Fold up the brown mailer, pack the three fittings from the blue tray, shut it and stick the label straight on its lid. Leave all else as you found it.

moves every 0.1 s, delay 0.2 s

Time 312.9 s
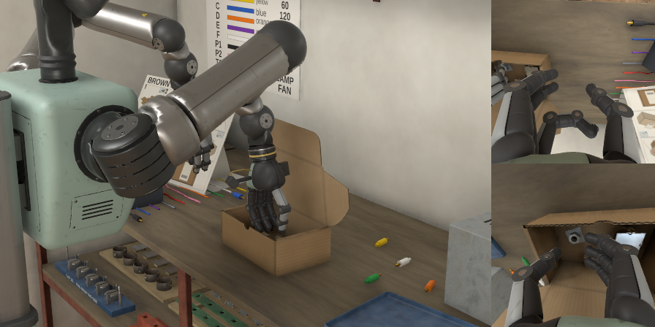C517 R510657662515598486449520584036t500473645i523526646m500526647r477526647e509551606 L468636703514599508448500585044t500530647i523469646m500469647r477523593e392548726

R499493497
hold
hold
hold
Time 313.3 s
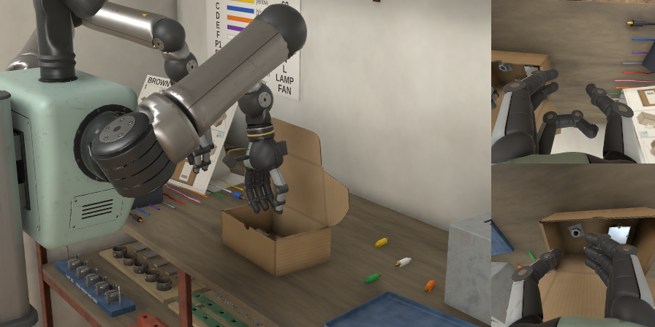C517 R509650661514598488449518584036t500473645i523526646m500526647r477526647e510547603 L468636703514599508448500585044t500530647i523469646m500469647r477523593e392548726

R508496481508500505500t500498500i500501500m500501500r500502500e522494465 L508494502489493497500t500497499i500501500m500502500r500492524
R516494466515500509500t500495500i500505500m500505500r500505500e541495431 L517489506479485495500t500495498i500504500m500505500r500454554
R513495471512501508500t500491500i500508500m500508500r500508500e531500444 L522486507474482494500t500495498m500505500
Rt500489500i500511500m500510500r500510500 L523487507474482494500i500504501m500505500
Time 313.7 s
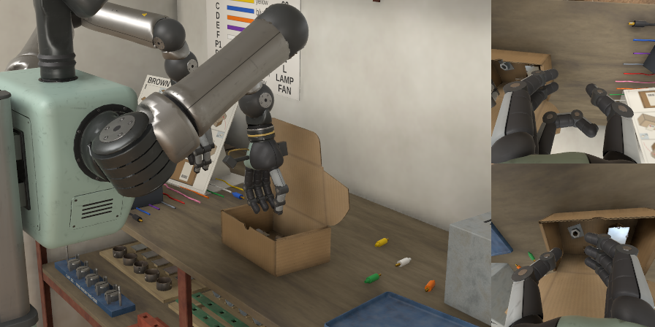C517 R511649657510599495448509585037t500472645i523527646m500527647r477527647e518546588 L470635705516599498442511581042t500529647i523469646m500470647r477520606e389552728

R498499500501500501500t500488500i500512500m500511500r500511500 L520488511474482493500i500504501m500504500
Rt500488500i500512500m500512500r500512500 L519489512473482493500i500505501m500503500
Rt500487500i500512500m500512500r500512500 L519489509473482493500i500504500
Rt500487500i500512500m500512500r500512500 L521488506474482493500e488525507
